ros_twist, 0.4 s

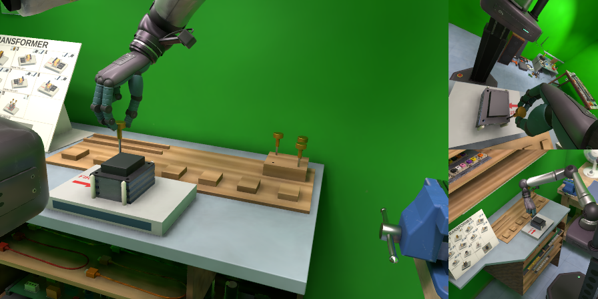R 488 66 151, -4 3 -100, -88 47 4, 17, tips 15 32 124, 23 64 125, 6 63 125, -10 43 56, -22 42 51. Base. Camera -103 -341 361, 89 29 -34, 33 -94 6

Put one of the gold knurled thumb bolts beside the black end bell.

twist: {linear: {x: 0.000, y: 0.001, z: -0.025}, angular: {x: 0.00, y: 0.00, z: 0.00}}
gripper: {position: 0.002}
thumb: {thumb_x: 0.000, thumb_y: 0.000, thumb_z: 0.000}
index: {index_x: 0.000, index_y: 0.000, index_z: 0.000}
middle: {middle_x: 0.000, middle_y: 0.000, middle_z: 0.000}
ring: {ring_x: 0.000, ring_y: 0.000, ring_z: 0.000}
little: {little_x: 0.000, little_y: 0.000, little_z: 0.000}
cmd_vel: {linear: {x: 0.000, y: 0.000}, angular: {z: 0.000}}
